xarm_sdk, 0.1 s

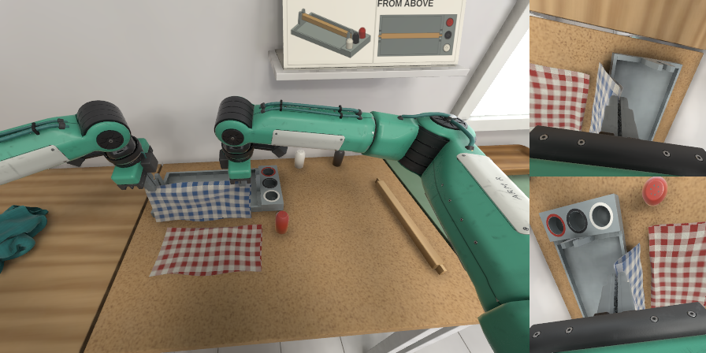R 574 20 157, 26 0 -97, -97 0 -26, 2. L 575 257 156, 25 0 -97, 97 0 25, 2. Base. Head -5 42. Camera 138 -5 560, 74 -6 -67, -8 -100 0
right.set_servo_cartesian([573.6, 19.8, 156.6, -165.1, 0.0, -90.2])
right.set_gripper_position(15)
left.set_servo_cartesian([574.6, 257.1, 156.0, 165.3, 0.0, 89.9])
left.set_gripper_position(15)
base.move(0.0, 0.0, 0.0)
head.move(-4.5, 41.8)

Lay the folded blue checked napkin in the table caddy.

right.set_servo_cartesian([611.9, 19.7, 139.5, -164.9, 0.1, -90.2])
right.set_gripper_position(6)
left.set_servo_cartesian([613.8, 256.9, 139.6, 165.1, 0.0, 89.9])
left.set_gripper_position(8)
base.move(0.0, -0.1, 0.0)
head.move(-4.7, 41.8)
